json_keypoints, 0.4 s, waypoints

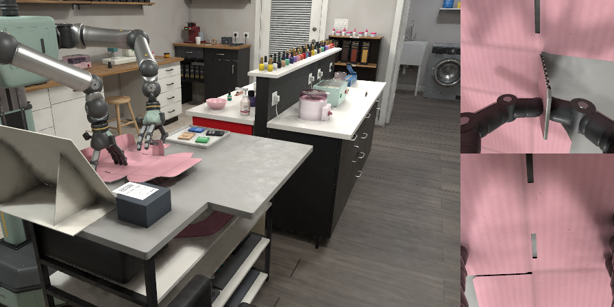R 593 -104 18, 6 2 -100, -1 100 2, 126, tips 0 -76 145, 23 74 147, 0 74 147, -23 74 146. L 660 115 48, 23 -25 -94, 12 97 -23, 0, tips 0 15 128, 23 -78 145, 0 -2 129, -23 -83 143. Base. Camera 1583 -1079 588, -41 84 -36, 90 44 1
{"right": {"points": [585.6, -106.4, 137.5, 593.4, -177.2, 16.4, 592.1, -31.1, 19.0], "thumb": [0.0, -75.6, 145.0], "index": [23.0, 73.7, 147.2], "middle": [0.0, 74.3, 147.2], "ring": [-23.0, 74.0, 146.4]}, "left": {"points": [631.7, 145.0, 160.8, 661.0, 124.9, 45.7, 658.7, 105.6, 50.3], "thumb": [0.0, 14.5, 127.8], "index": [23.0, -78.2, 144.6], "middle": [0.0, -2.0, 128.6], "ring": [-23.0, -83.2, 142.9]}, "base": [0.0, 0.0, 0.000]}

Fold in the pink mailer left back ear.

{"right": {"points": [581.5, -107.4, 118.0, 590.1, -175.7, -1.8, 588.0, -38.4, -1.6], "thumb": [0.0, -56.7, 150.9], "index": [23.0, 42.7, 153.2], "middle": [0.0, 74.3, 146.2], "ring": [-23.0, 73.8, 146.5]}, "left": {"points": [600.0, 126.8, 160.2, 629.8, 121.6, 43.7, 627.0, 101.8, 45.6], "thumb": [0.0, 4.7, 121.1], "index": [23.0, -77.4, 144.8], "middle": [0.0, 14.8, 116.3], "ring": [-23.0, -77.4, 145.6]}, "base": [-0.1, 0.0, 0.000]}
